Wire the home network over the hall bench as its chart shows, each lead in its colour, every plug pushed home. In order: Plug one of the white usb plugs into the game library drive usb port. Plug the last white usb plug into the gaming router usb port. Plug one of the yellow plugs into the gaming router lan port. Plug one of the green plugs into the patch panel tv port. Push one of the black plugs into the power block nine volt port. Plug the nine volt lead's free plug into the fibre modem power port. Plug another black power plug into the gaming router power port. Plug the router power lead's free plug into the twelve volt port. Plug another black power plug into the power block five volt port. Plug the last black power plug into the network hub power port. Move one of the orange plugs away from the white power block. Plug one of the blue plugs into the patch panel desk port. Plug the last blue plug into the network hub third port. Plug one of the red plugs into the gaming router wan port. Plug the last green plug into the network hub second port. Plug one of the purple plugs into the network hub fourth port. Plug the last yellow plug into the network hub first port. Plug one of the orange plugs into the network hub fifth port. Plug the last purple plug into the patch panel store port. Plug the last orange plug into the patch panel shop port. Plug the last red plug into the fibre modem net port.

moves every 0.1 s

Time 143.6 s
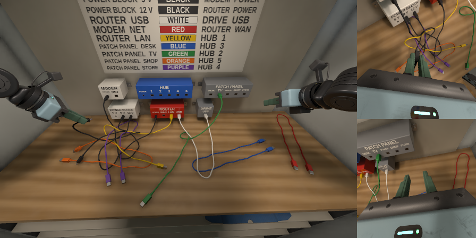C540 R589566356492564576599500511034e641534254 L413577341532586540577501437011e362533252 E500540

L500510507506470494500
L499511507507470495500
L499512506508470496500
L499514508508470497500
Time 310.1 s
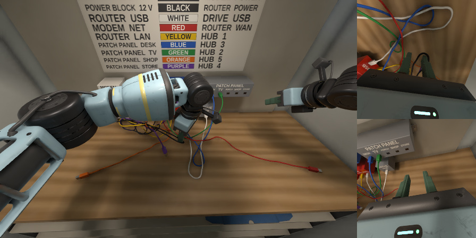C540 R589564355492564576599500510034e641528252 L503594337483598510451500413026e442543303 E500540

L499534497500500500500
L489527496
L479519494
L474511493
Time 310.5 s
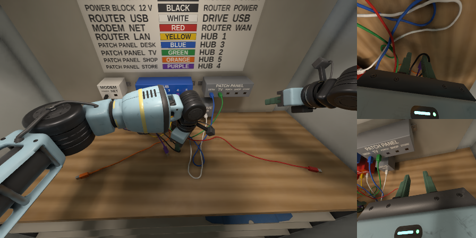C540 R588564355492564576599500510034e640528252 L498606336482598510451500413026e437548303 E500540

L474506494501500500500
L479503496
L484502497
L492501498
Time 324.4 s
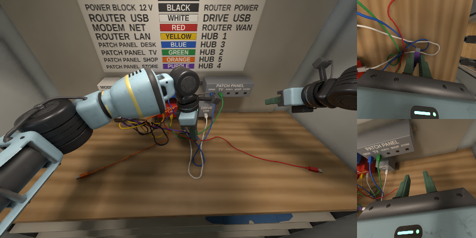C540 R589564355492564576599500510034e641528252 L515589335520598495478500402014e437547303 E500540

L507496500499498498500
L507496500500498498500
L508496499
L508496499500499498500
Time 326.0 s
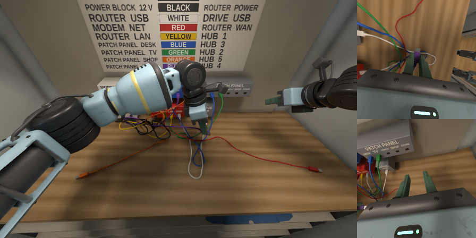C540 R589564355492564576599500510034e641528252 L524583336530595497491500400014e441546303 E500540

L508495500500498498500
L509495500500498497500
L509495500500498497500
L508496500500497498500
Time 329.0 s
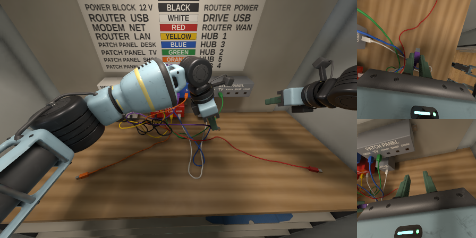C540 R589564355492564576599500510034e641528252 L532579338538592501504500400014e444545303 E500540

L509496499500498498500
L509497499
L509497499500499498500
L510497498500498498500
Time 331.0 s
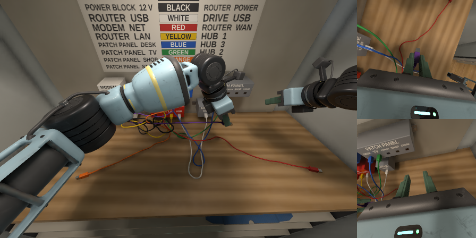C540 R589564355492564576599500510034e641528252 L542576340544590507514500401014e452544302 E500540

L501500498
hold
hold
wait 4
R499500499501500500500
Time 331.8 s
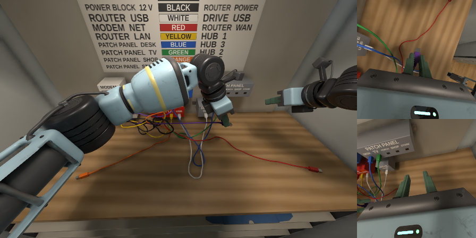C540 R589564355492564576599500510034e641528252 L542576339544590506514500401014e451544302 E500540

R493501495505501500500 L503499498
R486501490510502501500
R478501485516504501500
R473501482520504501500
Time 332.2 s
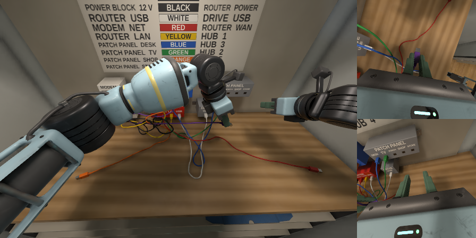C540 R581565350495550587600500506034e642531251 L542576339544590506514500401014e451544302 E500540

R471501481521504501500e500516509
R472500482520504501500e496516515 Le501499500
R476500485517503501500e493512518
R483499488514502500500e493508516
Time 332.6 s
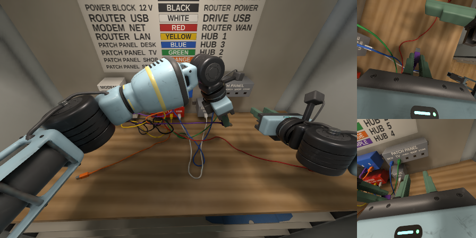C540 R571565344498527596600500502034e640537257 L542576339544590506514500401014e451544302 E500540

R491499493508501500500
hold
R500499500
hold
hold
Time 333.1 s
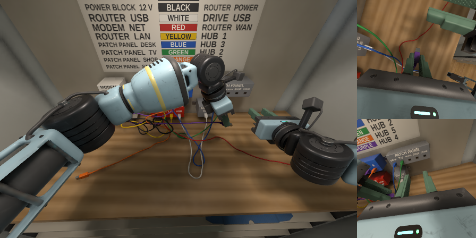C540 R568564342499520598600500501034e639538259 L542576339544590506514500401014e451544302 E500540

Re501507499
Re502514498
Re501518498
Re502518497
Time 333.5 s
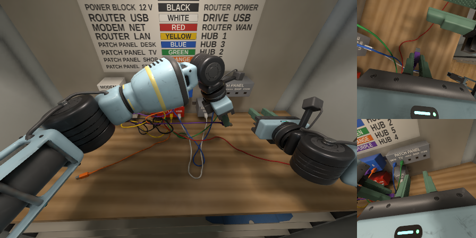C540 R568565342499520598600500501034e639543259 L542576339544589506514500401014e451544302 E500540

Re502517497
Re500519498
Re500518498
Re500517498
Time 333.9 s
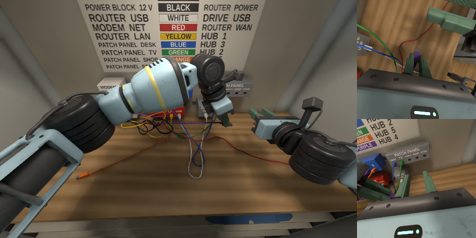C540 R568564342499520598600500501034e640551258 L542576339544589506514500401014e451544302 E500540

Re499517498
Re499518497
Re499519497
R501501500e498519498
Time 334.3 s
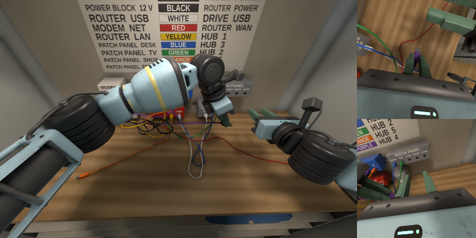C540 R568565342499520598600500501034e639558257 L542576339544589506514500401014e451544302 E500540

Re497520498
Re496521497
Re495522497
Re494523497
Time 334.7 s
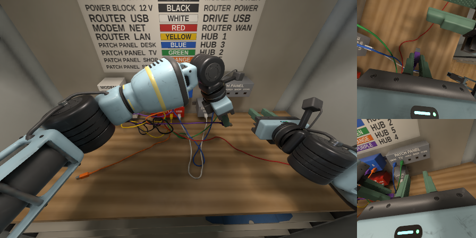C540 R568565342499520598600500501034e638567256 L542576339544589506514500401014e451544302 E500540

Re493525497
Re491526498
Re489528498
Re487529497
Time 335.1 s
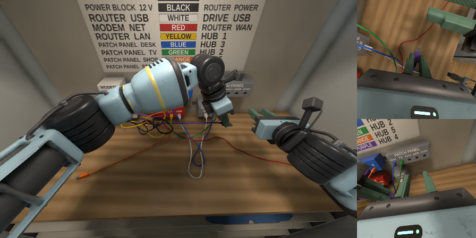C540 R568565342499520598600500501034e634578255 L542576339544589506514500401014e451544302 E500540

Re485530497
Re482532497
R501501499e479533497
Re476533497
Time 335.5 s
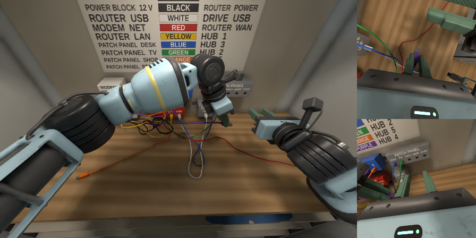C540 R568565342499520598600500501034e626591253 L542576339544589506514500401014e451544302 E500540

Re473533497
Re470532498
Re467531498
R501501500e464530498
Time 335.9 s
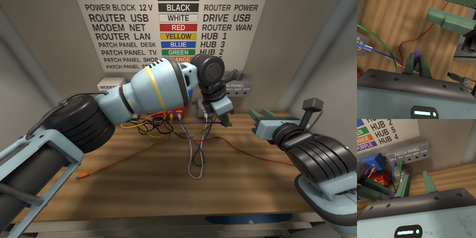C540 R568564342499520598600500501034e614605252 L542576339544589506514500401014e451544302 E500540

Re462527499
Re460525499
Re465518500
hold
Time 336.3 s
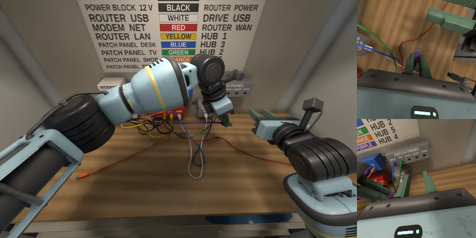C540 R568565342499520598600500501034e598615252 L542576339544589506514500401014e451544302 E500540

hold
hold
Re492504500
R500500500e480509500
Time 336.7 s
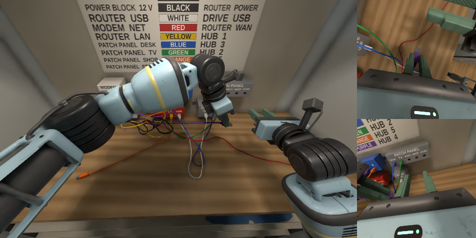C540 R568565342499520598600500501034e596616252 L542576339544590506514500401014e451544302 E500540

Re472511500
Re469510500
Re468509501
Re472507501
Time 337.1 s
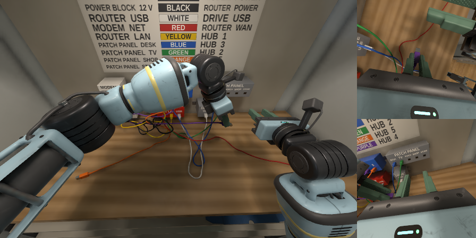C540 R568565342499520598600500501034e583620252 L542576339544589506514500401014e451544302 E500540

hold
hold
hold
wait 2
B500498500
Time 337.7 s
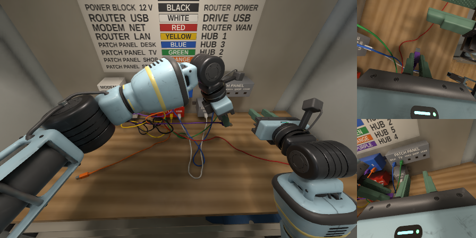C540 R568564342499520598600500501034e579621252 L542576339544589506514500401014e451544302 E500540

B500496500
B500495500
B500494500
B500492500
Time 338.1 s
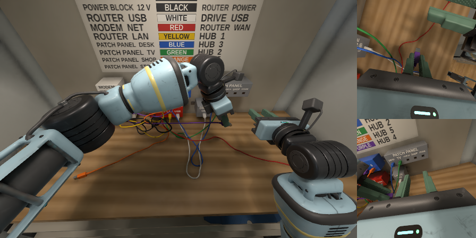C540 R568564342499520598600500501034e579621252 L542576339544590506514500401014e451544302 E500540

B500491500
R502501499 B500490500
B500488500
B500487500
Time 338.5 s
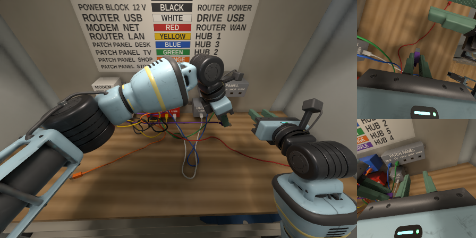C540 R568565342499520598600500501034e579621252 L541576340544590506514500401014e451544302 E500540

R502500500 B500486500
L502500500500500500500 B500501500
hold
hold
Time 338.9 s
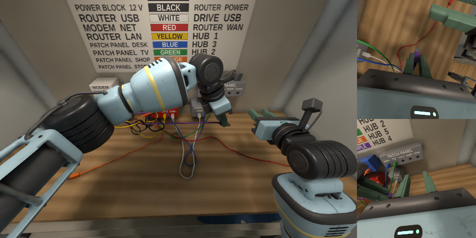C540 R568564342499520598600500501034e580621252 L541576340543590506514500401014e452544302 E500540

hold
hold
R503501500
L499499499
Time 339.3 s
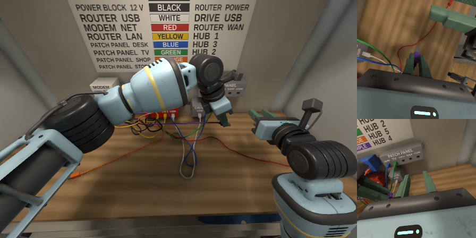C540 R568565342499520598600500501034e579621252 L541576340543590506514500401014e451544302 E500540

hold
hold
hold
L500500500
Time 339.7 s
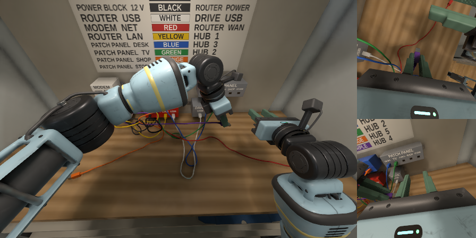C540 R568565342499520598600500501034e579621252 L541576340543590506514500401014e450544302 E500540

hold
hold
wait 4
L500500500 B500499500
L498500500 B500498500
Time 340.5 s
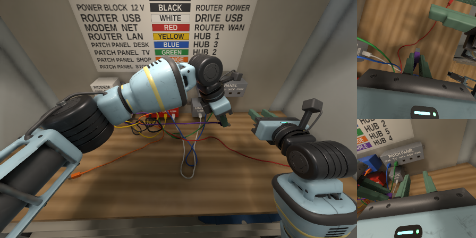C540 R568565342499520598600500501034e579621252 L540576340543590506514500401014e450544303 E500540

L497499500 B500496500
L496499500 B500495500
L495500500 B500494500
L494500500 B500493500
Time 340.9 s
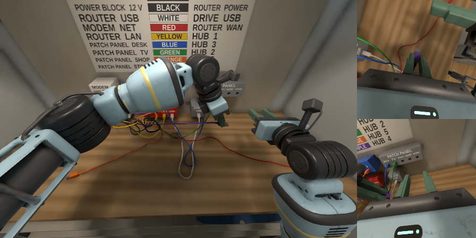C540 R568565342499520598600500501034e579621252 L538576339543590506514500401014e448544303 E500540

L492499500 B500492500
L491499500 B500491500
L490499501 B500490500
L489499501 B500489500
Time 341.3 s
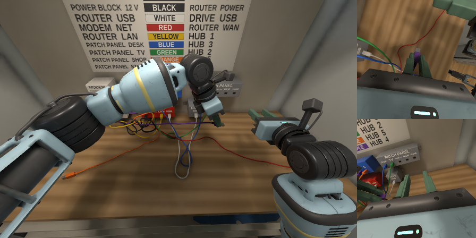C540 R568565342499520598600500501034e579621252 L534576340544590506514500401014e444545303 E500540

L488500500 B500488500
L487500500 B500487500
L486500500 B500487500
L485500500 B500486500
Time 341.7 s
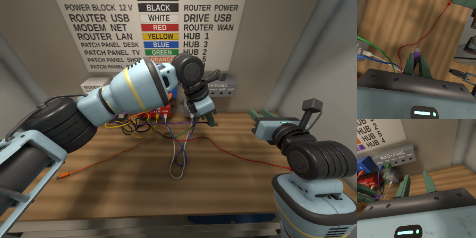C540 R568565342499520598600500501034e580621252 L529576339544590506514500401014e439546303 E500540

L484500501 B500485500
L484500501 B500485500
L484500500 B500485500
L483499500e484497499 B500484500
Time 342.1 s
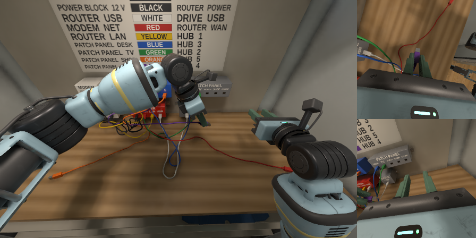C540 R568565342499520598600500501034e579621252 L522576339544590506514500401014e432547303 E500540

L482499500 B500483500
L482500501 B500483500
L482501500 B500483499
L482500500 B500483499
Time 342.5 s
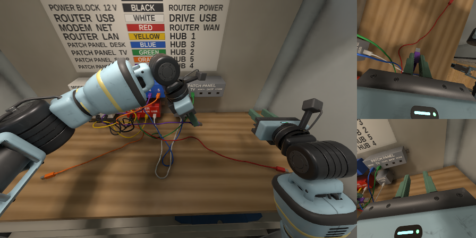C540 R568565342499520598600500501034e579621252 L514576339544590506514500401014e424547302 E500540

L482500501 B500483500
L482500500 B500483500
L482500500 B500483500
L482500500 B500483500
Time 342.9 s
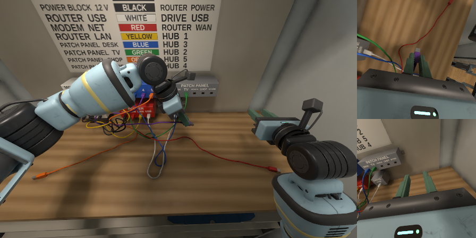C540 R568565342499520598600500501034e579621252 L506576339544590506514500401014e418548300 E500540

L482500501 B500483500
L483500500 B500483500
L483500500 B500484500
L484500500501500500500 B500485500
